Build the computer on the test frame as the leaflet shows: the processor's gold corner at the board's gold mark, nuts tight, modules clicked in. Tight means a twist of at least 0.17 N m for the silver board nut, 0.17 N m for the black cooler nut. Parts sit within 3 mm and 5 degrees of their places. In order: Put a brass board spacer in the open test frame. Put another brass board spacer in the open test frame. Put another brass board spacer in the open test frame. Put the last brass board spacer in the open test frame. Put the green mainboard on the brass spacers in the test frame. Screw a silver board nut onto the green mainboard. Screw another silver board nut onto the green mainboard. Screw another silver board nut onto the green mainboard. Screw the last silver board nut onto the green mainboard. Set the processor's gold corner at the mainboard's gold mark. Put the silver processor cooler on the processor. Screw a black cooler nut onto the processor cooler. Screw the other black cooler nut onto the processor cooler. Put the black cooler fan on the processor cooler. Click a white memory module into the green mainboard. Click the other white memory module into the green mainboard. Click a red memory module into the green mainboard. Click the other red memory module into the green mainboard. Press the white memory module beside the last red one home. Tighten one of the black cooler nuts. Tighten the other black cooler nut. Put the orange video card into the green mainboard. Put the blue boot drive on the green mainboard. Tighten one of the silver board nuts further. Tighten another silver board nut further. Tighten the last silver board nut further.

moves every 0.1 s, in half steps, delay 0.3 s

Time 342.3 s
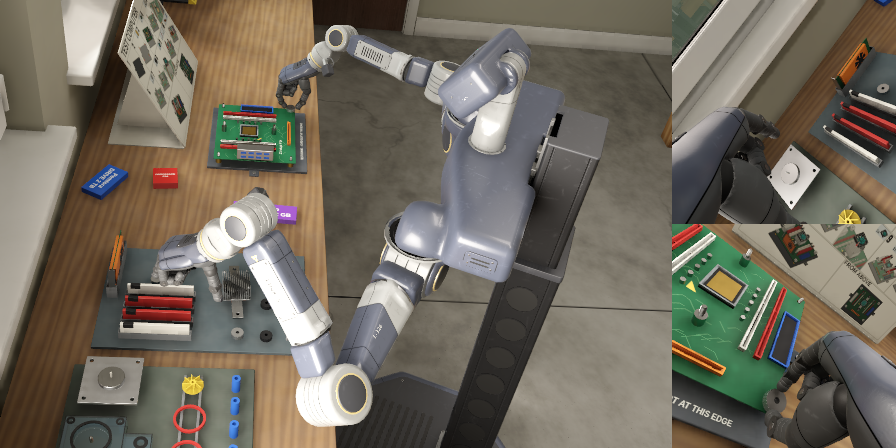C542 R508815718500600500400500503008t515530623i516564624m506543573r490540565l479539559e600765681 L468764496499600500594501465072t515513623i515394623m506457574r490460566l479461559e533764442

Rt500499500i499503500
hold
hold
hold
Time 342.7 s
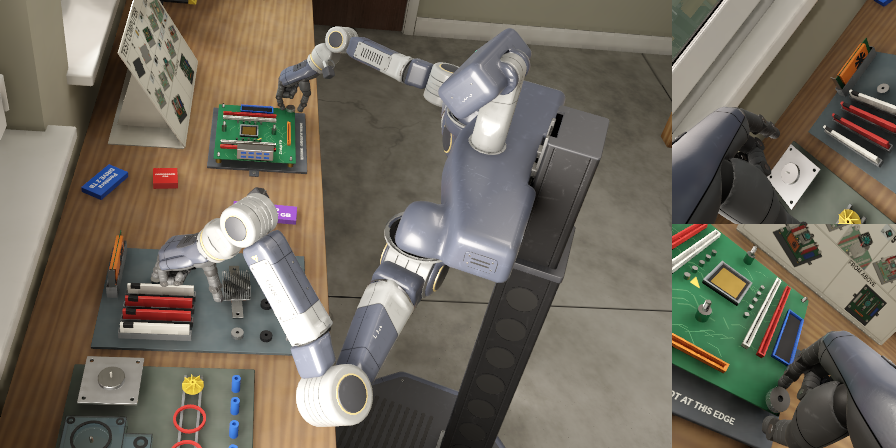C542 R508817718500600500400500502017t515524625i515570625m506543574r490540566l479539559e600766680 L468764496499600500594501465072t515513623i515394623m506457574r490460566l479461559e533764442

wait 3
R497502499
R494502499
hold
hold
Ri499504501
hold
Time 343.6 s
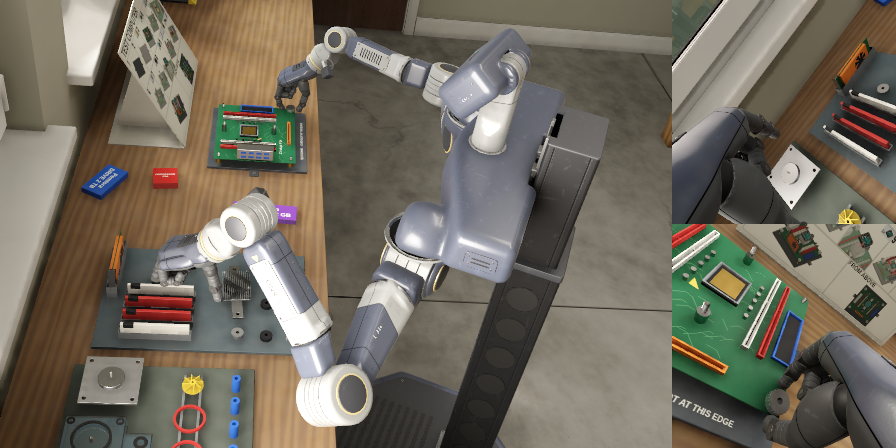C542 R507817718500600500400500502017t515524625i515569626m506543574r490540566l479539559e599766680 L468764496499600500594501465072t515513623i515394623m506457574r490460566l479461559e532764442

hold
hold
Ri500503500
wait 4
Rt501506500i500497501
Ri500496500
Ri500495500
R502502499t500500499i500493500
hold
Ri500493500
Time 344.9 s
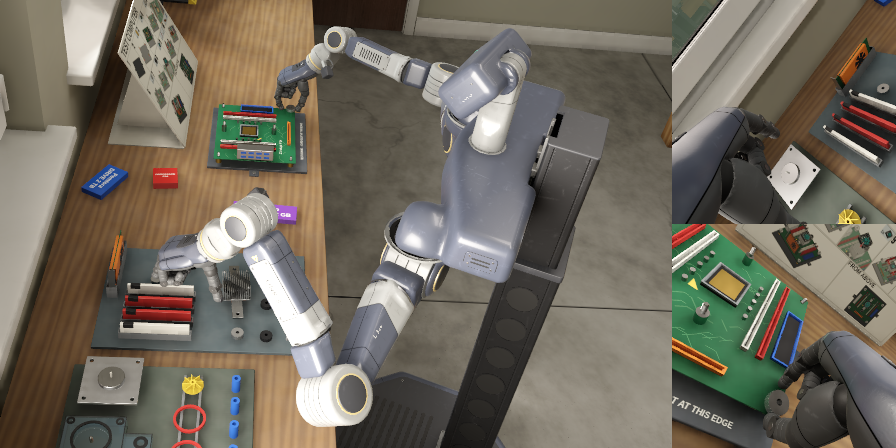C542 R507817718500600500400500502014t515527625i515569626m506543574r490540566l479539559e599766680 L468764496499600500594501465072t515513623i515394623m506457574r490460566l479461559e533764442

Ri501491499
Rt501500500i501491499
Ri501495499
Rt501512498i502487496m500500499r500500499l500500499
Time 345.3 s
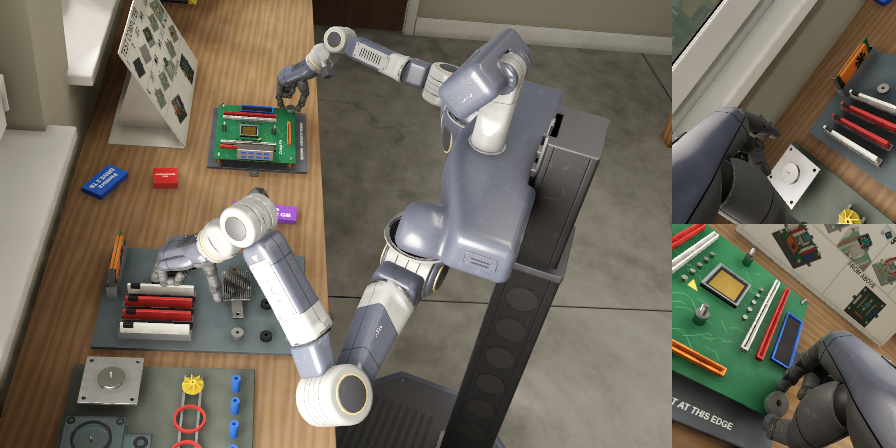C542 R507817718500600500400500502013t515525624i515563626m506543574r490540566l479539559e599766680 L468764496499600500594501465072t515513623i515394623m506457574r490460566l479461559e533764442

Rt502525492i504476489m500500497r500500497l500500497
Rt504536486i507466482
Rm500500497r500500497l501501497
Rt505534486m500500497r500500497l501501498
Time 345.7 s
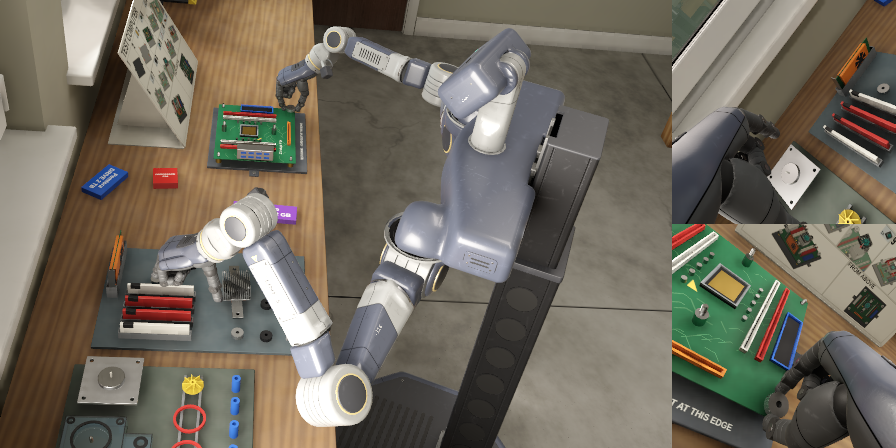C542 R507817718500600500400500502010t515526624i519559626m506543573r490540565l479539558e599766680 L468764496499600500594501465072t515513623i515394623m506457574r490460566l479461559e533764442

Rt508534486i503468483m500500497l501501498
Rt509534486m500500497r500500497l500500498
Ri506470484m500500497r500500497l500500498
hold
